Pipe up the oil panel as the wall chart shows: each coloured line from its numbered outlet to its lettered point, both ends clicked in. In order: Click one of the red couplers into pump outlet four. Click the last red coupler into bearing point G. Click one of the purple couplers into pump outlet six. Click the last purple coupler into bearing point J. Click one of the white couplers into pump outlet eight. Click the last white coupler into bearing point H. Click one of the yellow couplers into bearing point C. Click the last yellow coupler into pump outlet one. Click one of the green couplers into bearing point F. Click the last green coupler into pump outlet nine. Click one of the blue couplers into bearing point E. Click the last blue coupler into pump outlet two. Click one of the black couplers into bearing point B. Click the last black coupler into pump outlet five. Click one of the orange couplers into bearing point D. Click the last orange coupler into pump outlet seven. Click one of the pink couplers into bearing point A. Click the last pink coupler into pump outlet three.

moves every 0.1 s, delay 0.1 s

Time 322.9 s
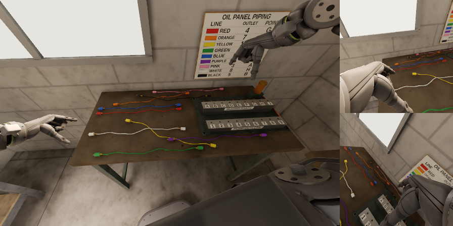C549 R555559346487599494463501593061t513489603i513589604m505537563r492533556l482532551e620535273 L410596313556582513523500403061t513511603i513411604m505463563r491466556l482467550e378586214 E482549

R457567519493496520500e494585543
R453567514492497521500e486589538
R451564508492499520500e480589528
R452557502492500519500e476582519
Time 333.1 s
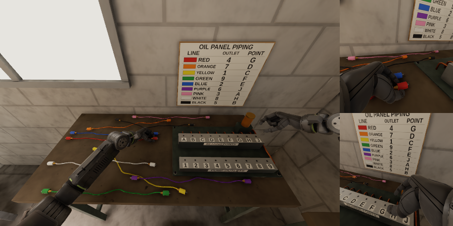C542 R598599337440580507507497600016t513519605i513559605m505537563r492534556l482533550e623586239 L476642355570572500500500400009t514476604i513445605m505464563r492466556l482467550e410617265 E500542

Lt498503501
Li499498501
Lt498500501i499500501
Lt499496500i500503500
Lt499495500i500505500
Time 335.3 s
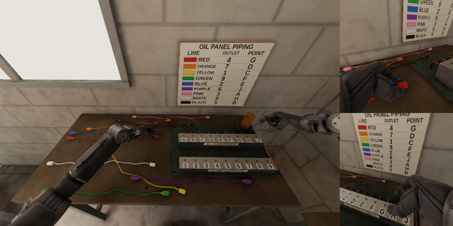C542 R598599337440580507507497600016t513519605i513559605m505537563r492534556l482533550e623586239 L479634354558581493485503401004t513472605i513448605m506463553r492466548l482466543e409613271 E500542

L521470494509518514500r500499499
L523473493511518513500t500492498i501508498
L525475493512518512500t500493498i501507498r499499500
L527477493514518511500t501496499i501505499m500500502l500500501
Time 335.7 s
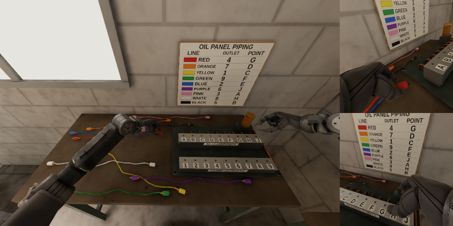C542 R598599337440580507507497600016t513519605i513559605m505537563r492534556l482533550e623586239 L486625352543590493464510407005t513472605i513448606m506462553r492465547l482465543e411608279 E500542

L529479492515517511500m500501503r500500502l500501502
L531480490516517510500m500501503r500500502
L532481489516517508500r500500502l501501502
L533482488516517507500
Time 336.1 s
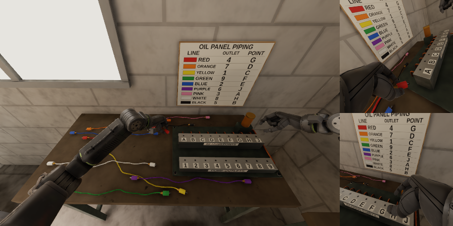C542 R598599337440580507507497600016t513519605i513559605m505537563r492534556l482533550e623586239 L496619350531595502444520419005t514472605i513448606m506463556r491465550l482466545e415606284 E500542

L534484487517516507500
L535485486517516508500
L536486484517516508500
L536487482517516508500
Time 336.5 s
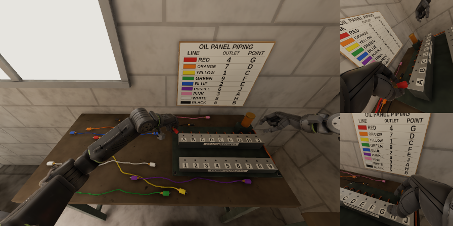C542 R598599337440580507507497600016t513519605i513559605m505537563r492534556l482533550e623586239 L506615347525596514430527434005t514472605i513448606m506463556r491465550l482466546e419605288 E500542

L536489480516516509500
L536491478516516510500
L536493476516516510500
L535496475516516511500
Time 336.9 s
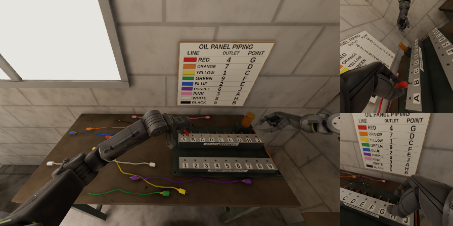C542 R598599337440580507507497600016t513519605i513559605m505537563r492534556l482533550e623586239 L520611340517594530415529456005t514472605i513448606m506463556r491465550l482466546e427603293 E500542

L534497474515516511500
L533499473515515512500
L532500472515515512500
L531502472516515512500
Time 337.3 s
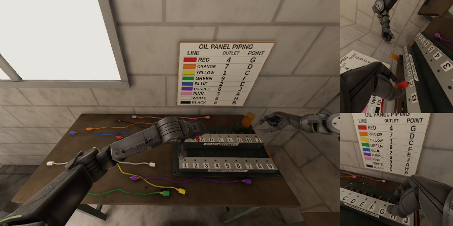C542 R598599337440580507507497600016t513519605i513559605m505537563r492534556l482533550e623586239 L531610332511589544405523477005t514472605i513448606m506463556r491465550l482466546e435601296 E500542

L529504472516515511500
L528506473517515510500
L527509474517516509500
L525513475517516508500
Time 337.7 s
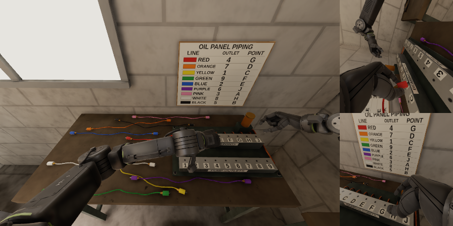C542 R598599337440580507507497600016t513519605i513559605m505537563r492534556l482533550e623586239 L541612323509581559401513498005t514472605i513448606m506463556r491465550l482466546e443600298 E500542

L523517476517516507500
L519521480515514505500
L514523484512512503500
L508522490508508502500
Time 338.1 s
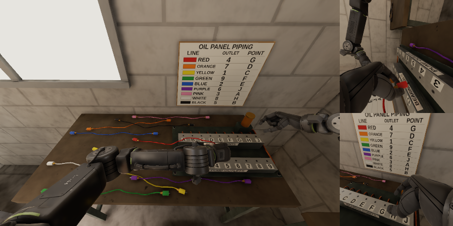C542 R598599337440580507507497600016t513519605i513559605m505537563r492534556l482533550e623586239 L549618317515570570401505516005t514472605i513448606m506463556r491465550l482466546e447601297 E500542

L503518494505505501500
L501511497503503500500
hold
L499501499
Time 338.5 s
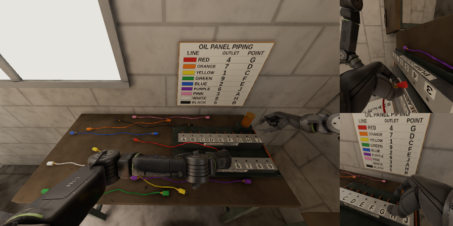C542 R598599337440580507507497600016t513519605i513559605m505537563r492534556l482533550e623586239 L550623316518566573402503521005t514472605i513448606m506463556r491465550l482466546e446603296 E500542

hold
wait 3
L500503501500500502500i501506498m500500501
L500507503501500503500t500495499e504496503
L500509503501500503500
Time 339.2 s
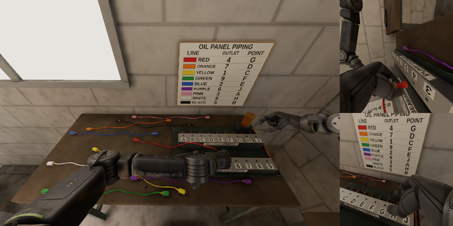C542 R598599337440580507507497600016t513519605i513559605m505537563r492534556l482533550e623586239 L550623316517566573402503521004t514472605i513448606m506463556r491465550l482466546e446603296 E500542

L500508501t499494498
L500506500
L499504500499500500500
L499501500492500502500
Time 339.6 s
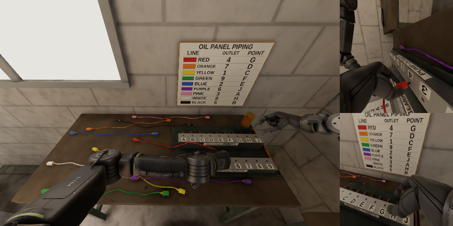C542 R598599337440580507507497600016t513519605i513559605m505537563r492534556l482533550e623586239 L550627317516566573402500521005t514473605i513448605m506463557r491465550l482466546e447602296 E500542

L499499501485500503500
L500498501479500505500
L499498502477500505500t501495499
L499497502476500505500
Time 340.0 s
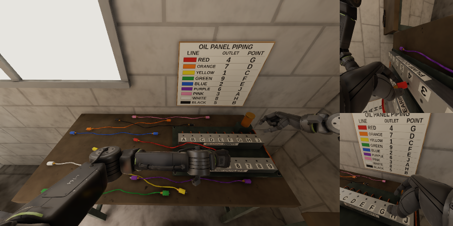C542 R598599337440580507507497600016t513519605i513559605m505537563r492534556l482533550e623586239 L550627318513578561402500521004t513472604i513448605m506463557r491465550l482466546e449598299 E500542

L500498502476500505500
L500497502476500505500
L500498501478500504500
L500498500484500503500t500494498
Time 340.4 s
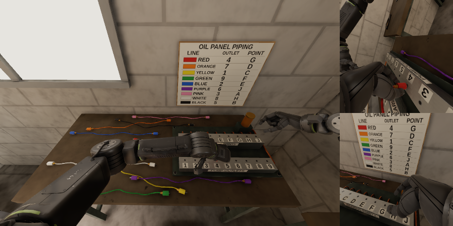C542 R598599337440580507507497600016t513519605i513559605m505537563r492534556l482533550e623586239 L550627318508593537402500521005t514473605i513448605m506463557r491465550l482466546e452594302 E500542

hold
L499499499
hold
hold
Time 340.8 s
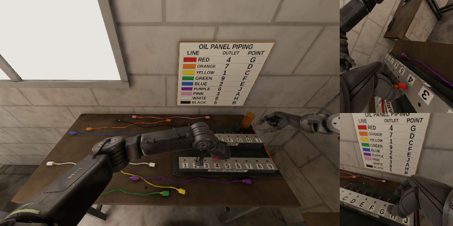C542 R598599337440580507507497600016t513519605i513559605m505537563r492534556l482533550e623586239 L550627318506596527402500521005t513473604i513448605m506463557r491465550l482466546e453593302 E500542

hold
hold
L499500499500500501500t501490497i501510497m500500499r500500499l500500499
L499500499500500502500t501487496i501512496m500500498r500500498
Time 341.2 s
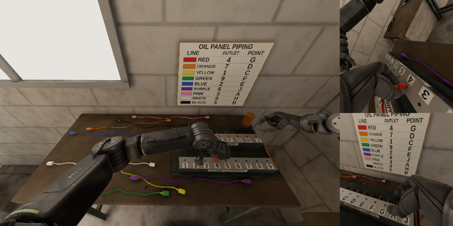C542 R598599337440580507507497600016t513519605i513559605m505537563r492534556l482533550e623586239 L550627318506596527402500521004t513472604i513448605m506463556r491465550l482466546e453593302 E500542

L500501499i502512496m500500498l500500498
L500502498m500500498r500499498l500499498
L499504498m500499498
L498506499t502486496i502513496
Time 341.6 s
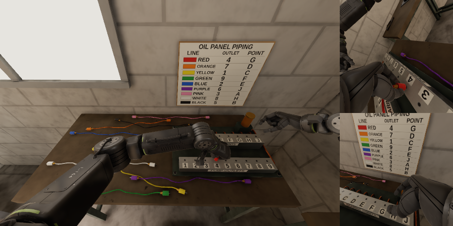C542 R598599337440580507507497600016t513519605i513559605m505537563r492534556l482533550e623586239 L551627318504596527402498521004t512472604i513449605m506463554r492464548l482465543e453593302 E500542

L497507499t502483494i502516494
L496508500t503481493i503518493
Lt504478491i504520491
L497507500t505476490i505523490r500500499
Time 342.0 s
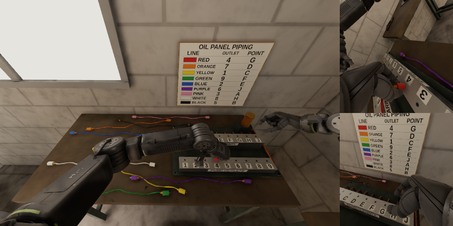C542 R598599337440580507507497600016t513519605i513559605m505537563r492534556l482533550e623586239 L550628318505596527402499521003t510471604i513449605m506462553r492464547l482465543e453593302 E500542

Lt505474488i505525488
Lt505474489
hold
hold
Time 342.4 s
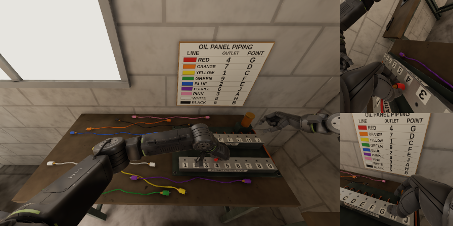C542 R598599337440580507507497600016t513519605i513559605m505537563r492534556l482533550e623586239 L550629318505596527402499521003t510471604i513449605m506462553r492464547l482465543e453594302 E500542

hold
L498507500t507471485i506528485
L498510500t507468483i507531483
L497512500t507467482i507531482
L496513501
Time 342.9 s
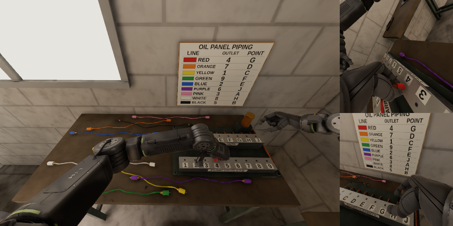C542 R598599338440580507507497600016t513519605i513559605m505537563r492534556l482533550e623586240 L550629318505596527402499521002t509470604i513449605m506462553r492464547l482465543e453594302 E500542

L495513502
hold
L496512503
hold
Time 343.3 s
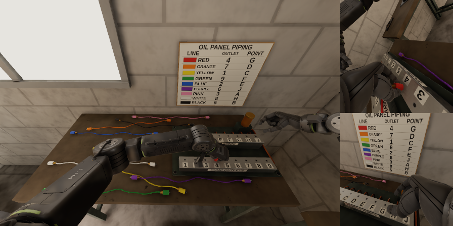C542 R598599338440580507507497600016t513519605i513559605m505537563r492534556l482533550e623586240 L550630318505596527402499521001t506469603i513449605m506462553r492464547l482465543e453595302 E500542

hold
hold
L496511503
L495512503
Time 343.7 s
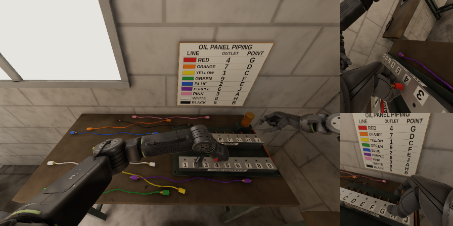C542 R598599338440580507507497600016t513519605i513559605m505537563r492534556l482533550e623586240 L550630318505596527402499521001t505469603i513449605m506462553r492464546l482465543e452595302 E500542

hold
L495513503
hold
hold
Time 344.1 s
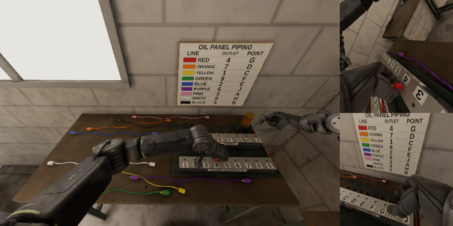C542 R598599338440580507507497600016t513519605i513559605m505537563r492534556l482533550e623586240 L550631318506596527402500521001t504468602i513448605m506462553r492464546l482465543e452595302 E500542

hold
hold
hold
L498504501t512473487i506530484r500500501
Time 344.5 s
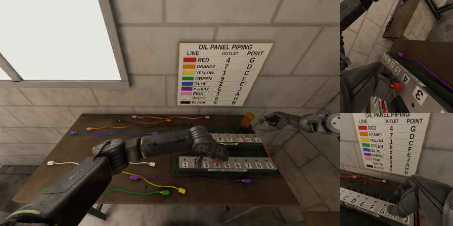C542 R598599338440580507507497600016t513519605i513559605m505537563r492534556l482533550e623586240 L550631318506596527402500521000t504468602i513448605m506462553r492464546l482465543e452595302 E500542

L500499499t510487495i503517493m500501504r500502502l500500501
L501497499t509504501i500501499m500501507r500501505l501502505
Lt509510502i499495500m499501508r500501506l500501504
Lt508510502i498494501m499501508r500501505
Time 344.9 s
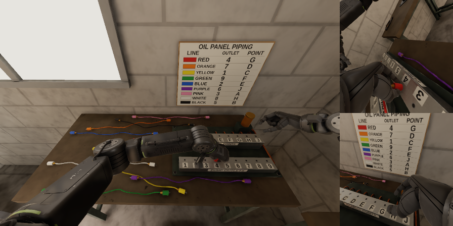C542 R598599338440580507507497600016t513519605i513559605m505537563r492534556l482533550e622586239 L550631317504596527402499521002t506470603i514448605m506463556r492466548l482466545e453594301 E500542

Lm499500506r500500504l500500501
Lt500503500i499498500r500500504l500500501
Lt499500500i500501500m500498504r500500505l500500501
Lr500500505l500500501
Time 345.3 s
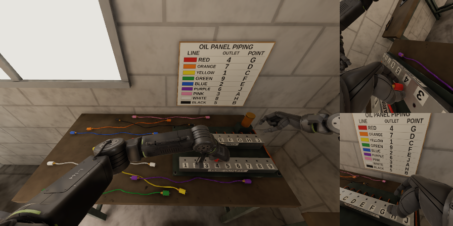C542 R598599337440580507507497600016t513519605i513559605m505537563r492534556l482533550e623586239 L550630317504596527402498521014t513479604i512442606m505464563r492466554l481467548e453594302 E500542

Li500501500r500499505l501501502
Lm500499501
hold
hold
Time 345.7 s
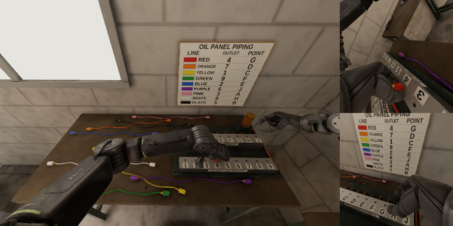C542 R598599337440580507507497600016t513519605i513559605m505537563r492534556l482533550e623586239 L550630317504596527402499521014t513479605i513443606m505463564r492466557l482467550e453594301 E500542

Lm500499500r500499502
Lm500500499r500500501
L500496499
L501490500500500499500
L501485501r499499501
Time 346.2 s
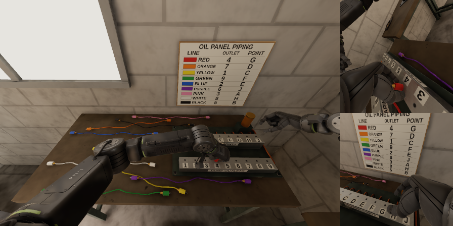C542 R598599337440580507507497600016t513519605i513559605m505537563r492534556l482533550e623586239 L550629317504596527402499521014t513479605i513443606m505463563r492467557l482467550e453594302 E500542

L501483501m500500499r499499500
L500487501r500500499
Lr500500498
hold
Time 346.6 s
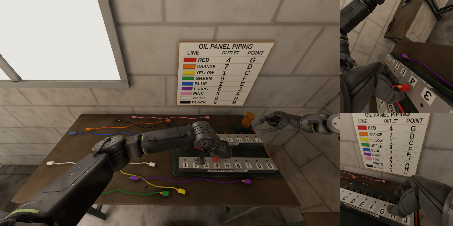C542 R598599337440580507507497600016t513519605i513559605m505537563r492534556l482533550e623586239 L551625317505596527402499521014t513479605i513443606m505463562r491466557l482467550e453592303 E500542

Lr500500499
L499499499
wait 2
L499500499500500499500t500495500i500506500
L499501500
Lt500495500i501507500
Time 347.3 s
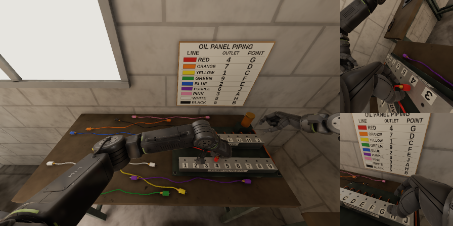C542 R598599337440580507507497600016t513519605i513559605m505537563r492534556l482533550e623586239 L551625318506596527402500521008t513475605i513447606m505463562r491466556l482467550e453592302 E500542

Lt500495500i501507500
Lt500496500i501507500
Lt500495500i500502499
Lt500495500i500500499
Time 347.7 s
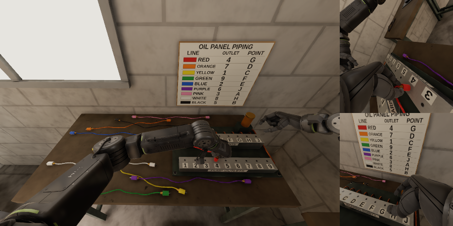C542 R598599337440580507507497600016t513519605i513559605m505537563r492534556l482533550e623586239 L551625318506596527402500521000t513470605i513453606m505463562r491466556l482467550e453592302 E500542

Lt500495500
Lt500496498i501507498
L500501499t501490496i503515496m500500498r500500497l500499498
L499502499t502484493i504520492m500500497l501500498
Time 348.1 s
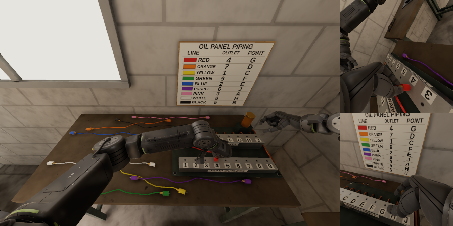C542 R598599337440580507507497600016t513519605i513559605m505537563r492534556l482533550e623586239 L551625318506596527402500521000t513468604i514454606m505463562r491466555l482467549e453592302 E500542

L498503499t502483493i503519492l501500498
L497505499i503519492m500500497r500500498l501500498
L496506500r500500498
L496507500m500500497r500500498l500500498
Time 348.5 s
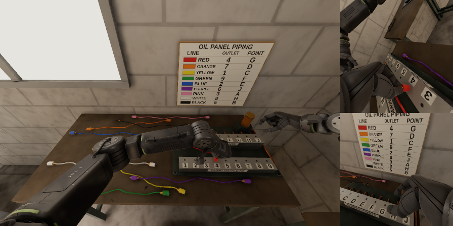C542 R598599337440580507507497600016t513519605i513559605m505537563r492534556l482533550e623586239 L551625318506596527402500521000t512468604i514455606m505463558r492466552l483467547e453593303 E500542

L496508500t503482493r500500498l500500498
Lt503485494i503516493m500500498r500500498
Lt502491497i502510496m500500498r500500498l500499499
Lt500496499i501507497m500500499r500499499
